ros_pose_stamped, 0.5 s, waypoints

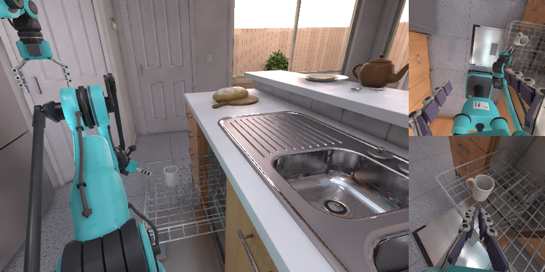R 729 -150 664, 45 -51 -73, -75 -66 0, 9. L 656 123 1118, 0 0 -100, 34 -94 0, 116. Camera -169 -276 1240, 90 -18 -40, -21 -98 -3
right_pose: {position: {x: 0.7292, y: -0.1501, z: 0.6638}, orientation: {x: 0.849, y: -0.383, z: 0.333, w: 0.149}}
right_gripper: {position: 0.0089}
left_pose: {position: {x: 0.6558, y: 0.1231, z: 1.1178}, orientation: {x: 0.985, y: 0.174, z: -0.002, w: 0.002}}
left_gripper: {position: 0.1160}

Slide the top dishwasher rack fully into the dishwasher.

right_pose: {position: {x: 0.6592, y: -0.0850, z: 0.6050}, orientation: {x: 0.767, y: -0.517, z: 0.317, w: 0.211}}
right_gripper: {position: 0.0003}
left_pose: {position: {x: 0.6558, y: 0.1235, z: 1.1177}, orientation: {x: 0.985, y: 0.174, z: -0.001, w: 0.002}}
